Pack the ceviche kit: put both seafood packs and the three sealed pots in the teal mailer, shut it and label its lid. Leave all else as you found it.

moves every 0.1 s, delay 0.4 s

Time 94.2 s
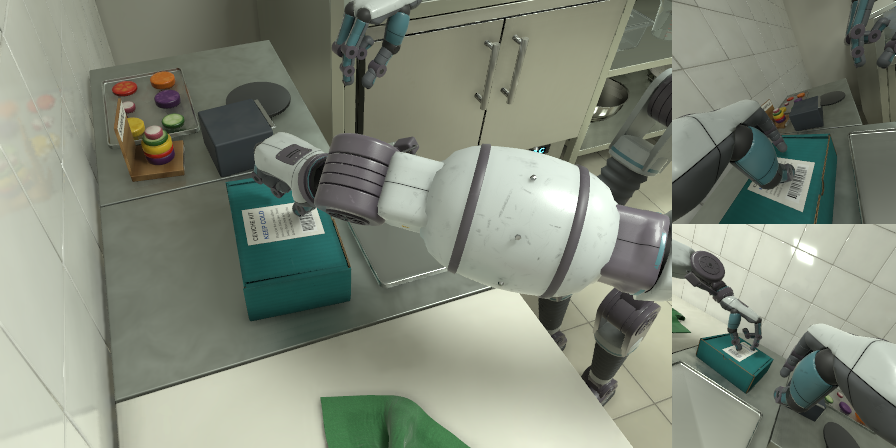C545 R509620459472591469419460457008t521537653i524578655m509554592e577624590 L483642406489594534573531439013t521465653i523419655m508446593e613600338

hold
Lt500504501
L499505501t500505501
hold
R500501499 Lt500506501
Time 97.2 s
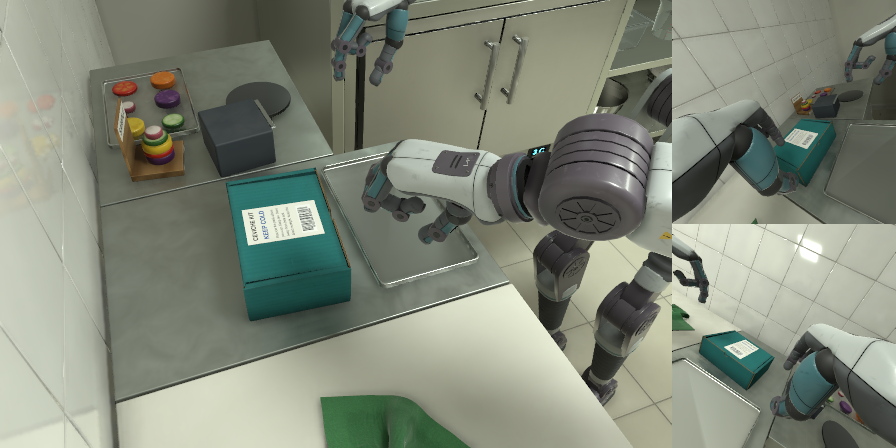C545 R509620460474592470419462456034t521521653i522596654m508554593e577621592 L521619372478593528588531464035t522480653i522404655m508446593e661587309

R501500500 L500500500
R501500500
R501500500
hold
hold
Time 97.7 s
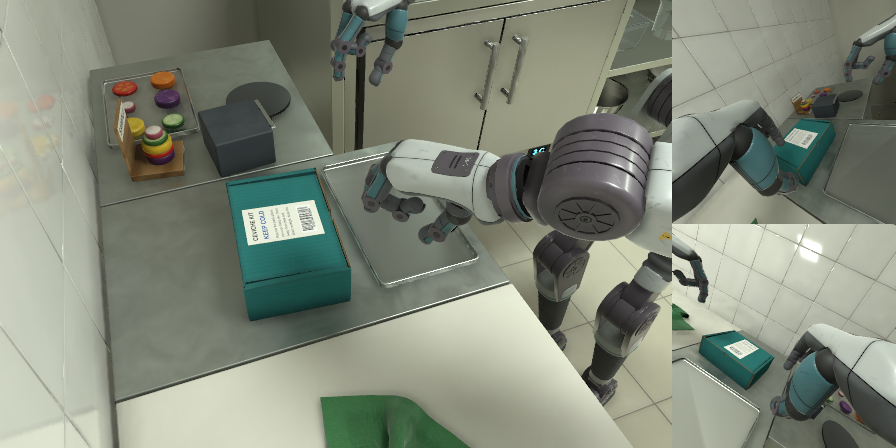C545 R509620460474592470419462456034t521521653i522596654m508554593e576621592 L521620372479593529588531464035t522480653i522404655m508446593e661587309

hold
hold
hold
hold
hold
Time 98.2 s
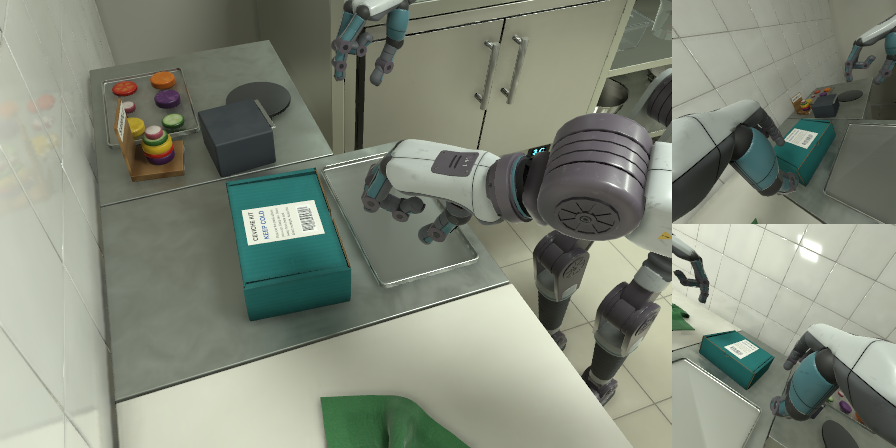C545 R510620460474592470419462456034t521521653i522596654m508554593e577621592 L521620372479593529588531464035t522480653i522404655m508446593e660587309

hold
hold
hold
hold
hold
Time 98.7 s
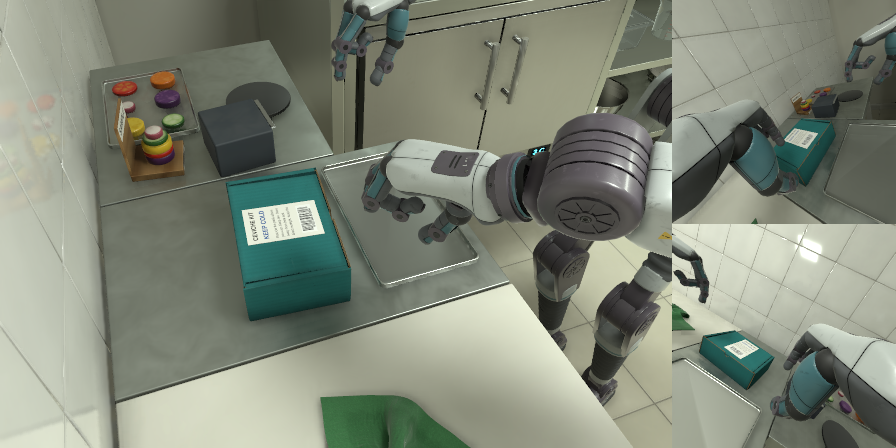C545 R510620460474592470419462456034t521521653i522596654m508554593e577621592 L521620372479593529588531464035t522480653i522404655m508446593e660587309

done
